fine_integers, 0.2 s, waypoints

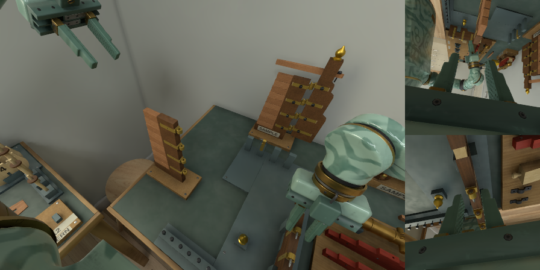R 375 -83 98, -32 2 -95, -7 -100 0, 26. L 386 371 358, -5 -70 -71, 100 -7 0, 40. Base. Camera 181 39 486, 62 34 -71, 48 -88 0
37509,-8335,9775,-30883,1100,5118,2643,38638,37058,35754,18334,17150,-7491,3974,0,0,0

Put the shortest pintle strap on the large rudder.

38142,-7946,11605,-30783,1770,5112,2643,38615,37076,35739,18332,17151,-7490,3974,-3,-9,-1
